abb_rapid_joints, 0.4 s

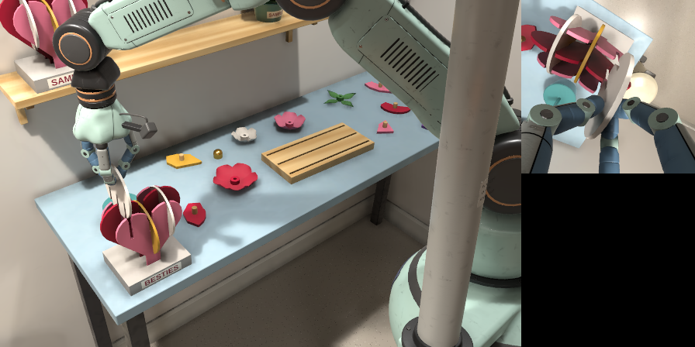R joints -40 40 70 -6 64 -46, 467 389 1005, 2 0 -100, 3 100 0, 4, tips 0 -13 147, 6 6 146, -7 6 145. Torso joints 286. Base. Camera -262 655 1545, 62 -52 -59, -64 -77 1
MoveAbsJ [-39.8,39.6,69.9,-5.7,64.2,-46.4], vmax, fine, tool0;
g_MoveTo 4.5;
Set_thumb [0.0,-12.9,146.8];
Set_index [6.4,5.7,146.2];
Set_middle [-7.2,5.8,145.4];
Set_torso [285.7];
Set_base [0.0,0.0,0.0];

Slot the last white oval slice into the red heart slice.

MoveAbsJ [-39.8,38.3,66.9,-5.3,69.4,-47.4], vmax, fine, tool0;
g_MoveTo 18.1;
Set_thumb [0.0,-17.9,146.8];
Set_index [14.4,9.1,146.1];
Set_middle [-13.2,8.2,146.2];
